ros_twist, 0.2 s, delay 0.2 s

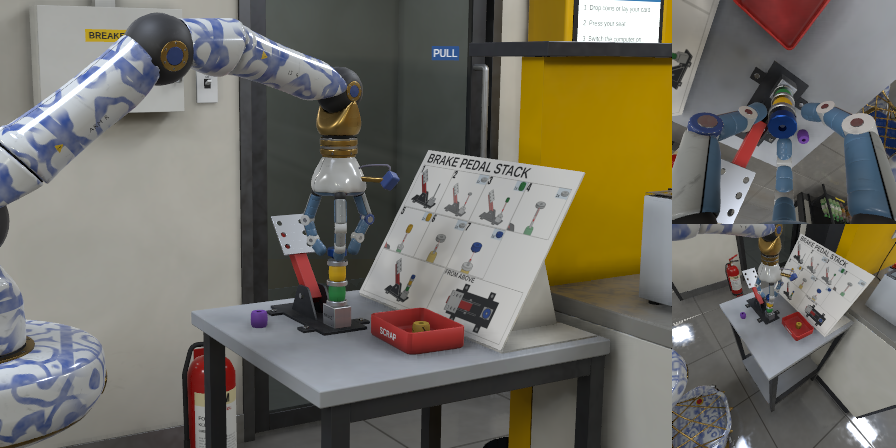R 608 188 974, 0 1 -100, -95 -30 0, 42, tips 0 -29 147, 25 15 147, -25 15 147. Camera 171 -1291 1271, 28 95 -16, 96 -28 0

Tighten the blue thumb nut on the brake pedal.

twist: {linear: {x: 0.000, y: -0.001, z: 0.000}, angular: {x: 0.00, y: 0.00, z: 0.00}}
gripper: {position: 0.042}
thumb: {thumb_x: 0.000, thumb_y: 0.000, thumb_z: 0.000}
index: {index_x: 0.000, index_y: 0.000, index_z: 0.000}
middle: {middle_x: 0.000, middle_y: 0.000, middle_z: 0.000}
